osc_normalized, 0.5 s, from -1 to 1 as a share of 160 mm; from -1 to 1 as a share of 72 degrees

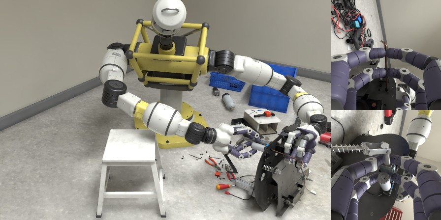R 600 532 347, -36 88 -29, -34 17 93, 12, tips 30 -15 234, 29 22 235, -29 28 234, -29 -32 234. L 749 698 387, 84 -53 -12, 1 -20 98, 0, tips 29 11 210, 29 -13 210, -29 -11 210, -29 14 211. Camera 1892 289 1221, -86 -15 -49, -18 98 2

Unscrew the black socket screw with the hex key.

[0.000, 0.000, 0.000, 0.000, 0.000, 0.000, 1.00, 0.000, 0.000, 0.000, 0.000, 0.000, 0.000, 0.000, 0.000, 0.000, 0.000, 0.000, 0.000, -0.031, 0.001, 0.005, 0.057, 0.091, 0.013, 1.00, 0.000, -0.014, -0.004, 0.000, 0.015, -0.006, 0.000, 0.018, -0.004, 0.000, -0.016, -0.004]
